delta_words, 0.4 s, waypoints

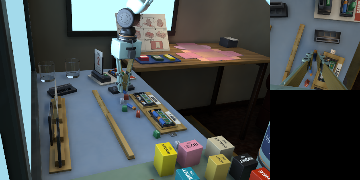R -28 473 1081, -3 100 1, 84 2 54, 15. Base. Camera 1402, 3 41 91, 100 -7 0

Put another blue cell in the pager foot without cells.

R right 91 down 4 near 51 tipnear 1 cw 10 tipright 1 close 2 B500500500
